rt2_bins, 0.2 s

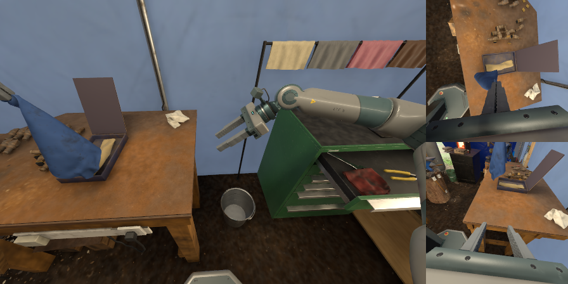R 541 -51 228, 0 77 -64, 100 0 0, 60. L 494 470 444, 31 6 -95, 95 2 31, 2. Base. Head -3 42. Camera 138 -3 591, 74 -4 -67, -5 -100 0

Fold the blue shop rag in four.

0 128 128 128 128 128 128 136 131 104 127 125 127 126 253 128 128 128 128 128
